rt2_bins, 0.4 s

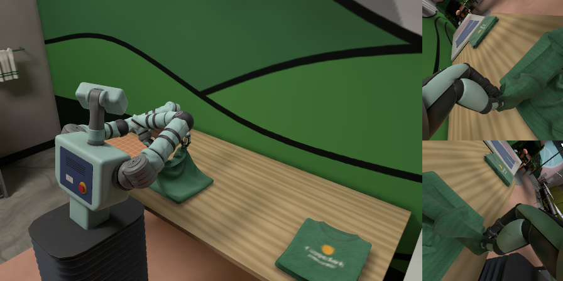R 362 -6 177, 0 -3 -100, 1 -100 3, 0, tips 13 27 105, 18 39 104, 2 38 105. L 566 0 177, 0 -3 -100, -1 100 -3, 0, tips 12 -28 105, 17 -38 104, 4 -40 106. Base. Camera -585 -1092 1020, 70 55 -45, 63 -77 3

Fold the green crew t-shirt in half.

0 128 128 128 128 128 128 255 128 128 128 128 128 128 128 128 128 128 128 128 128 128 128 254 128 128 128 128 128 128 128 128 128 128 128 128
